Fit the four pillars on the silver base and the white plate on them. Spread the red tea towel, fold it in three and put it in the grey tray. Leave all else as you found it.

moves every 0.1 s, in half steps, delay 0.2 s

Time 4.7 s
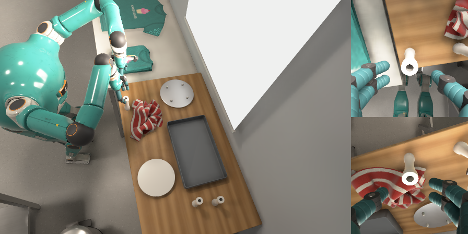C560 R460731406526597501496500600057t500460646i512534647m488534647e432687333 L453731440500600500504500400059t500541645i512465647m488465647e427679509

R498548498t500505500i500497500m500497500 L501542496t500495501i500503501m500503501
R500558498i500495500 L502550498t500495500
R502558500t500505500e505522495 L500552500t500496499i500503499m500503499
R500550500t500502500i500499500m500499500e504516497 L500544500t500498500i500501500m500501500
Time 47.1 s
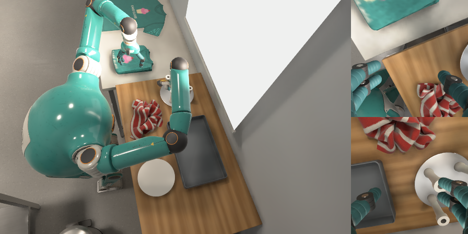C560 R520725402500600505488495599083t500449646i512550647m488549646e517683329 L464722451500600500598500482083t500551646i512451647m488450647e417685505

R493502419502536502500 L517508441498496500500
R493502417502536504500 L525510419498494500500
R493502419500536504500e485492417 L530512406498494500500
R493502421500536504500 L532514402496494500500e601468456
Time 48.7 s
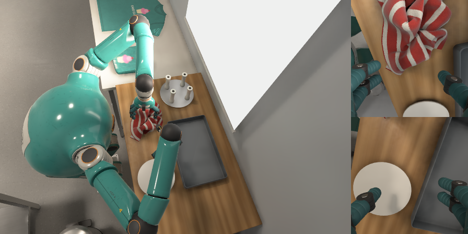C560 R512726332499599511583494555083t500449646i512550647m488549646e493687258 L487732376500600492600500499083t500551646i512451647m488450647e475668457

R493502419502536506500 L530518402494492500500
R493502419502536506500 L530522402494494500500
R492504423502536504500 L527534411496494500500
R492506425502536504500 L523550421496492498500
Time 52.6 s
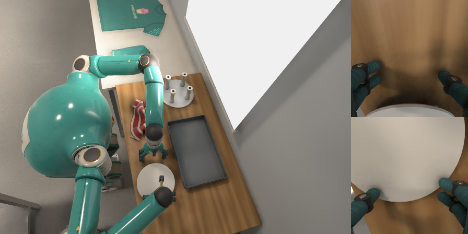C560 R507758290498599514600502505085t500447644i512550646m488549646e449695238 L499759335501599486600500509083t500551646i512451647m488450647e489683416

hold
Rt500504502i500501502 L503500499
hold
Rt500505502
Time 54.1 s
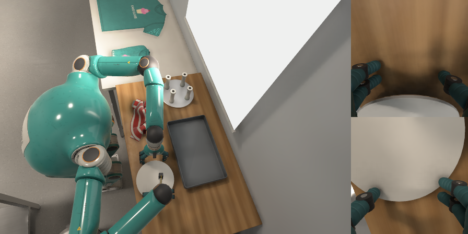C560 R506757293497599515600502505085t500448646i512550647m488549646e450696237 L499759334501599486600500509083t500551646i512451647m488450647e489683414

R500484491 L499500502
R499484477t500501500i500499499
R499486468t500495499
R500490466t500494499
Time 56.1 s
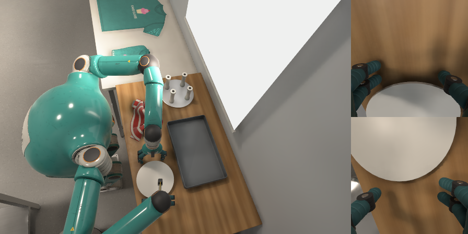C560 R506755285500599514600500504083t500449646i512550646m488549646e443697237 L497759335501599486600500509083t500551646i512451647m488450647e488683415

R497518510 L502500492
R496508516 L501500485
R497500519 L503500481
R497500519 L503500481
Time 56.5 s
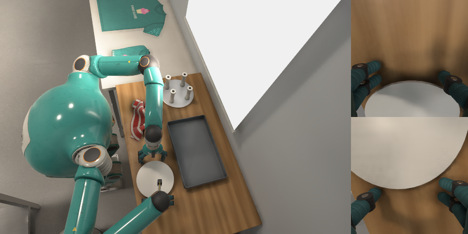C560 R506761287499599514600500504083t500449646i512550646m488549646e444697237 L498759334501599486600500509083t500551646i512451647m488450647e488683414

R498500512 L502500488
Ri500499500 L499500493498500499500
hold
Rm500500501 L499498493
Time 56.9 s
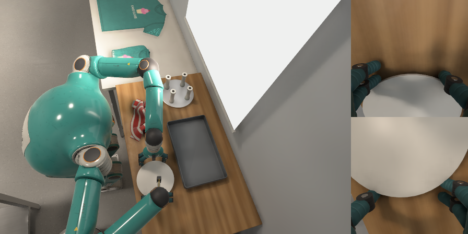C560 R505761289500599513600500504085t500449646i512551646m488550646e446697237 L499759331501599487600500510084t500552646i512451647m488450647e488684411

R501496507i500498501 L499494493t500499499m500501499
R499478506 L499476493t500498499
R499454506i500497501 L499454493
R499438506i500497500 L499436493
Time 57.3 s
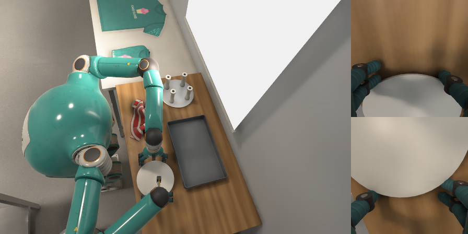C560 R505761289500599513600500504085t500449646i512551646m488550647e446697237 L498759331501599487600500510085t500552646i512450647m488450647e488684411

R500432509t500503500i500498500m500499500 L500428496
R502430517t500507500i500496500m500496500e524502502 L503428504
R502432529t500508500i500495500m500495500e537498504 L506432515t500499501m500502501
R507442550e557492508 L509440537
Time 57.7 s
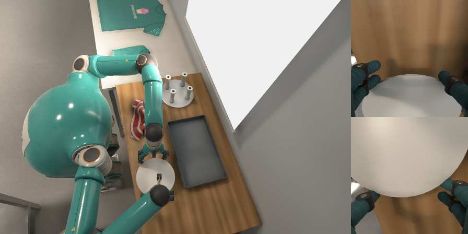C560 R505747290500599514600500504084t500449646i512551647m488550647e447697237 L499745332501599487600500510084t500551645i512450647m488449646e486677413

R512454570t500504500i500495500m500499500 L512452557
R516468584t500501500i500496500m500501500 L516468570e494478570
R517478589t500499500i500497500m500503499 L517480578t500498500e494484574
R517482594 L517484580m500502500e494494577
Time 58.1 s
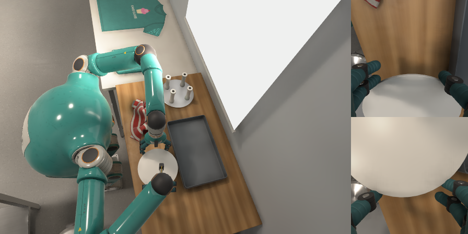C560 R507737298500599514600500504080t500452645i512553646m488546647e456695239 L500735340502599487599500510084t500552646i512450647m488449647e485673421

R516484596i500498500m500503500 L516486582
R517486594 L516486582m500503500
R517486594t500499500 L517484580
R517484594m500501500 L517486580
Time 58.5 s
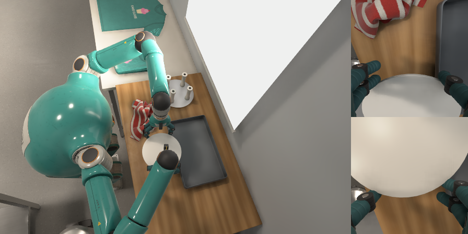C560 R511733317500599513600500504083t500450645i512553646m488548646e475691246 L504731358501599486600500510084t500551646i512450647m488449647e483671438

R517484589 L517488578
R513488576t500501500i500497501m500499500e556482556 L515488563
R508490557t500503500i500496501m500498500e536482543 L510490544
R503494531t500504500i500495501 L505494521
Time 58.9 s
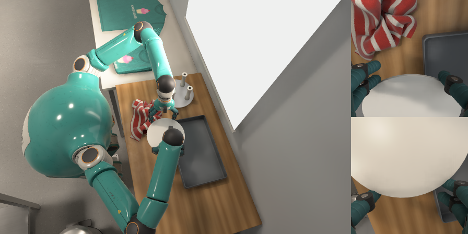C560 R515730335499599513600500504085t500449645i512553646m488550647e493688258 L508728377501599486600500510084t500551645i512450647m488449647e480672454

R501496514t500504500i500493500m500497500 Lm500504500
Ri500494500
hold
R500498509t500502500i500495500m500501500 L501500498
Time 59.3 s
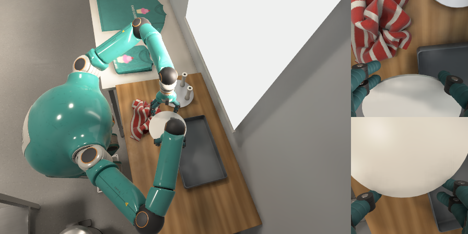C560 R516729342500599514600500504083t500451645i512553647m488548647e498686263 L510727384501599486600500510084t500551645i512450647m488449646e478673460

R503498527500498500500t500501500i500496500 L503500515
R510498549t500500501m500502500 L508498536498500499500
R513498571500496500500i500497501m500502500 L511498559498498499500t500498500m500504501
R516498584 L513500571
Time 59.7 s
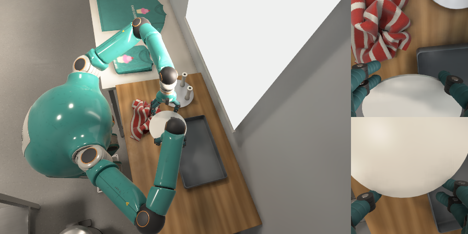C560 R517729344500599514600500504083t500450645i512553646m488548647e499685265 L510727385501599487600500510084t500551645i512450647m488450646e477673461

R517498589503496499500t500500499m500502500 L515500577
R517498589t500501499m500501500 L515498577500498500500
R517498589502496501500t500503499i500494500m500498500 L515500577e469508544
R517498589t500505500i500492500m500496500 L515500577500498500500m500504500e468508542
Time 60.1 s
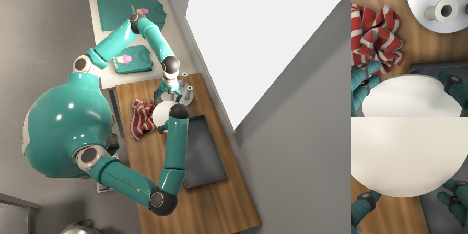C560 R520729359499599513600500506085t500450646i512554647m488549647e509684279 L513727401502599486599500511084t500551645i512450647m488450647e472676472

R519498590503496499500 L517498578e470510538
R518498592i500494500m500498500 L517498578498498499500
R516496591503496499500t500502500i500496500m500501500e513492585 L516500575
R516496591t500501500i500496501m500502500e507492586 L516500575500498500500
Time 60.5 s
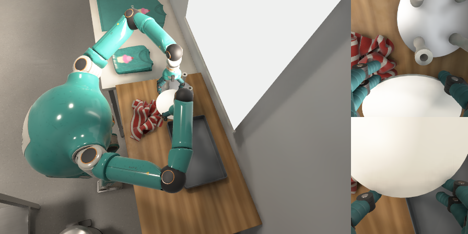C560 R525729377499599513600500508082t500451645i512553646m488547647e515683297 L516727418502599487599500513084t500551645i512450647m488450647e466678481

R516496591503496499500t500500501i500497501m500503500 L515500577
R516498591 L515500577
R515498588503496499500m500502500 L516498575499498497500
R515498586 L515498572
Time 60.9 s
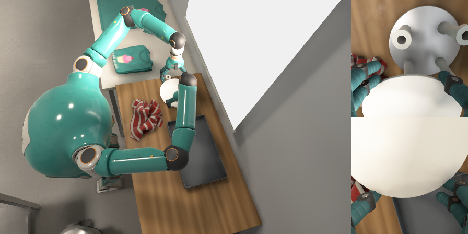C560 R529729395498599513600500509083t500450645i512554646m488548647e518683315 L520727436502599486599501516084t500551645i512450647m488450647e460681488

R511498572503496499500t500502499i500495500m500499500 L512500557500500500500m500504500
R507498554t500504499i500493500m500498500 L510500540500500500500
R503498531t500505499i500491500m500496500 L506500517
Rt500504500i500493501m500497500
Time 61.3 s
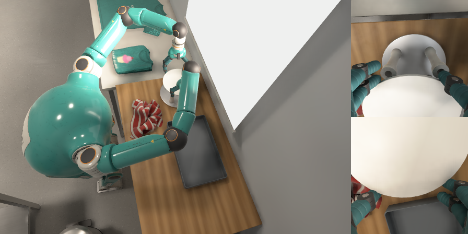C560 R533729412498599513599500511084t500450646i512554647m488549647e516684334 L523727454502599486598500517084t500551645i512450647m488450647e455684493

Rt500502500i500494501m500499500
Rt500501501i500496501m500501500
R496500507t500500501i500496500m500503500 Lt500497501
R495510509i500497500 L501510494
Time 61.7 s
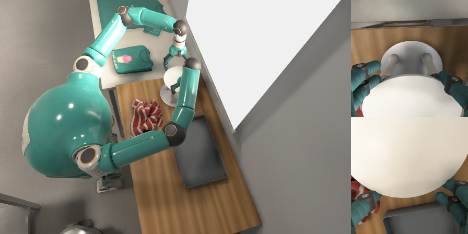C560 R534729414499599513599500511082t500451645i512553647m488546647e516685336 L524728455502599487598500518084t500551645i512450647m488450647e455685493

R493522508500500500500t500500499e501504503 L500524496
R493526508e500502500 L498526495498504499500
R495520509502500501500t500501500i500496501e502506501 L499522493t500498500m500504500
R496518507i500495501 L500520491
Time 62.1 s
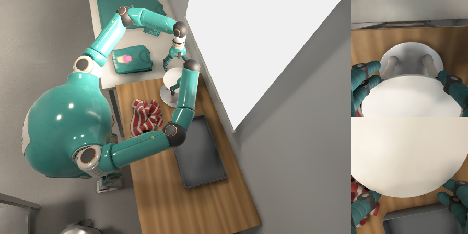C560 R533733415499599513599500511084t500450645i512554646m488549647e516685335 L523731456502599487599500517083t500551646i512450647m488450647e454686494

R497516505 L500518491
R497508505t500503500i500495500m500499500 L500510491
Rt500505500i500492500m500497500
Lt500498500
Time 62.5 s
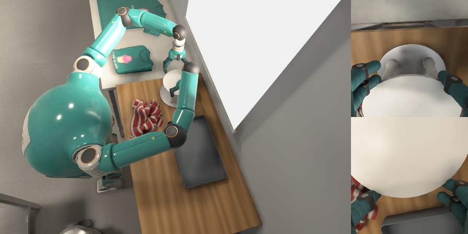C560 R533737415499599513599500510084t500450646i512553647m488549647e517687335 L523735456503599486599500517084t500551646i512450647m488450647e454687495

R498500508i500494501
R497500505t500502500i500495501m500501500 L500502496t500497500
R502498492t500501500i500496501m500502500 L495502509t500497500e495494502
R505496478i500496500m500503500 L492500523m500504500
R507486470m500501500 L492482532t500499499m500502500
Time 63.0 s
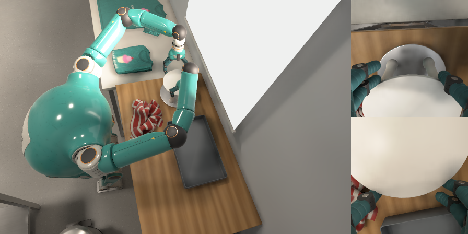C560 R533737414499599514599500511082t500451646i512552647m488547647e517687334 L523735457503599486599500516082t500550646i512450647m488451647e454687495

R508470468t500503500i500498500m500496500 L489462528t500497500i500504500m500505500
R505448462t500510500i500490500m500489500 L473446508t500490500i500512500m500512500
R503438449t500510500i500488500m500489500 L454444488t500490500m500512500
R496454429t500508500i500489500m500489500 L435464460t500491500i500512500m500505500
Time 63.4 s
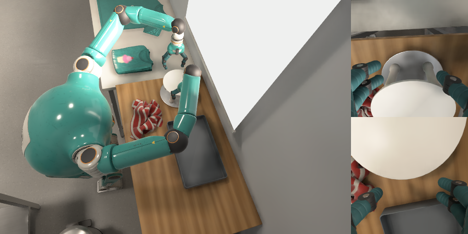C560 R535732408498599514599500511078t500453646i512549647m488547647e518686329 L521729462503599486599500516077t500548645i512452647m488455647e451686496

R488480409i500495500m500495500e497486409 L422490439t500496500i500505500m500504500
R486496401t500504500i500495500m500496500 L419502431t500496500i500504500
R485500398500500500500t500506499i500495499m500495499 L422504434t500495499i500504499m500506499e471492507
R486502401t500503500i500497500m500499500 L439502448t500498500i500502500m500501500e477488504
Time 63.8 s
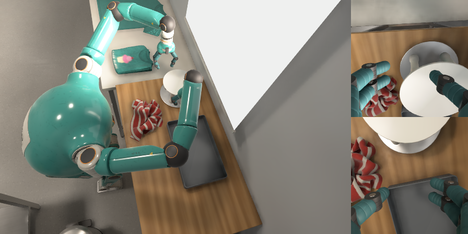C560 R533724392498599514599500511058t500462646i512538647m488536647e517681315 L506723452503599486599499516056t500538646i512464647m488464647e444683498

R486500401t500506499i500495499m500495499 L457502465t500495499i500504499m500504499
R486500405t500499500i500500501m500501500 L478502481t500500501i500499500m500499500
R487502411i500501500 L492502493t500501500i500499500
R490502431 Lm500498501
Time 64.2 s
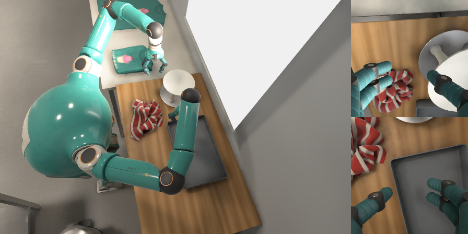C560 R529724370499599515599500511048t500467645i512533646m488532646e514682293 L494724442503599486599499516049t500533645i512467646m488468646e438681500

R494500453i500501500 Lt500501500
R496500477 L502500501
R499500493
hold
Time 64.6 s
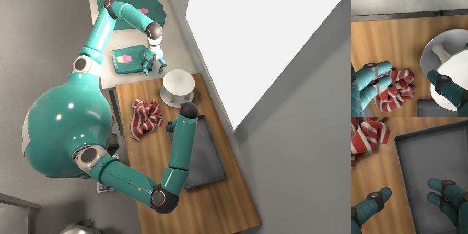C560 R527724356498599515599500511051t500465645i512534647m488533646e509684279 L494724442503599486599500516052t500535645i512466646m488466647e438682500

hold
hold
R500492500 L500492500
R500478500499500497500e504496505 L500478500e508500502
R497462501e508492507 L498462499501500498500e511494504
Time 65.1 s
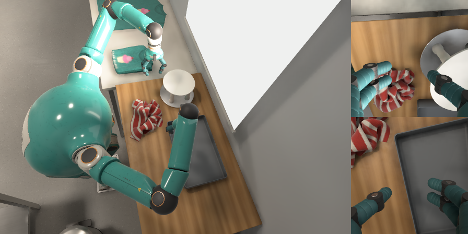C560 R527724356498599514599500511052t500465645i512534647m488533646e508684278 L494724442502599486599500516052t500535645i512466646m488466647e438682500

R499452502e508484507 L498452499e511482501
R500446500500500500500e504476509 L500446500e508474498
R500456500e500474504 L500458500e504472497
R498462499e498472504 L498464499501500498500e501472498
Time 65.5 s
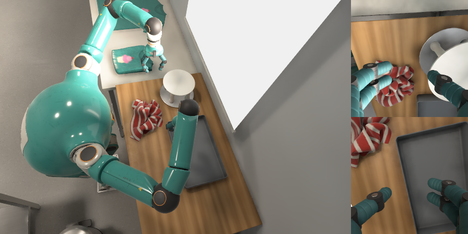C560 R527717356499599514599499511052t500465645i512534647m488533646e509682280 L494716442503599486599499516052t500535645i512466646m488466647e440680500

R498460499501500498500e496468503 L500460500e498468499
R498456499e493462501 L500456500e496460495
R500460500e494464503 L498460499e496462495
R500460500e493464505 L498462499e496464495
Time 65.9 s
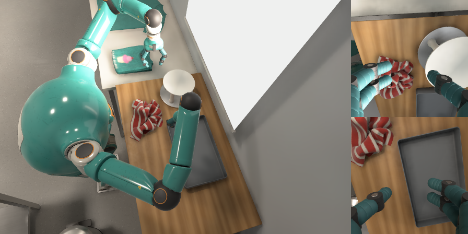C560 R527707356500599514599498511052t500465645i512534647m488533646e509676281 L493707442504599487599498516052t500535645i512466646m488466647e440673499

R497458501e489462503 L500458500e494462494
R497462501e488464505 L500460500501500498500e492464493
R500462500e486464504 L497460501e490464492
R500464500e485466506 L498464499e490464492
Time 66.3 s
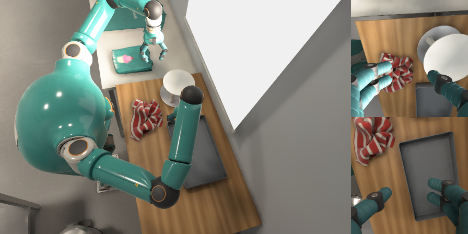C560 R527697356500599515599498511052t500465645i512534647m488533646e507667281 L493697442504599487599498516052t500535645i512466646m488466647e439665498

R500468500e484472507 L502470501e491470491
R502474501e481474510 L503476499499500502500e492472486
R504486502499500502500e478480511 L504484502e490476485
R506504501498500504500e492502511 L505502503500500504500e499496490
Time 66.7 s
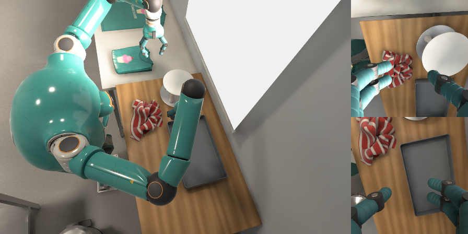C560 R526688356500599515599498511052t500465645i512534647m488533646e503659283 L493688442505599487599497516052t500535645i512466646m488466647e437655495

R506512501 L504512502e506510497
hold
R500492500501500498500 L501492498
hold
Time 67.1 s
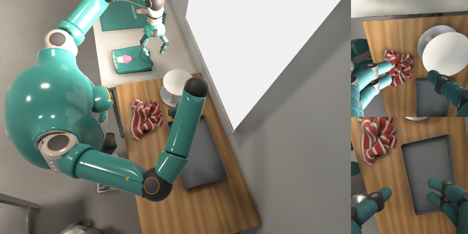C560 R527690356498599513599501511052t500465645i512534647m488533646e502660285 L494689442502599486599501516052t500535645i512466646m488466647e437656494

hold
B493501500
B480503501
B465505502
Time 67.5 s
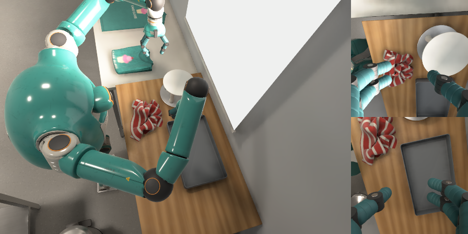C560 R527689356498599514599500511052t500465645i512534647m488533646e502659285 L494689442502599487599500516052t500535645i512466646m488466647e437656494

B455506502
B455506502
B463505501
B479503501
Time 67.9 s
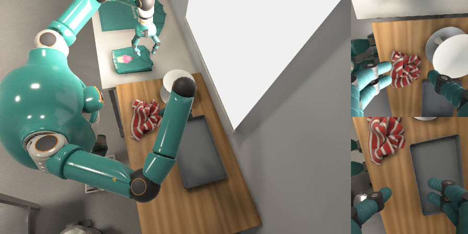C560 R514689355498599514599500511052t500465645i512534647m488533646e489659284 L481688441502599487599500516052t500535645i512466646m488466647e424655493

hold
hold
L506500501
hold
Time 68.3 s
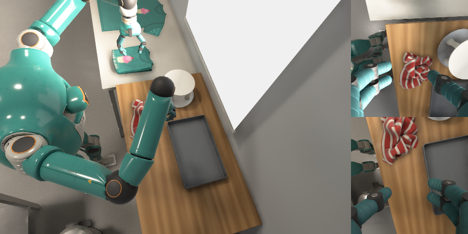C560 R503689354499599514599500512052t500465645i512534647m488533646e478659283 L468688440503599487599499517052t500535645i512466646m488466647e412656492

hold
hold
hold
hold
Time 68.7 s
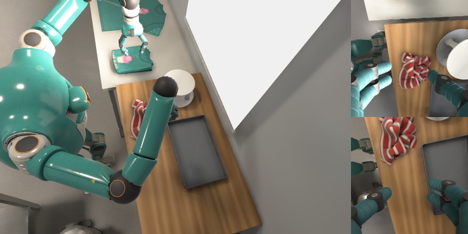C560 R504688354499599514599500512052t500465645i512534647m488533646e479659283 L470688440503599487599500517052t500535645i512466646m488466647e413655492

hold
hold
R500500500 L500500500 E496508
E487531
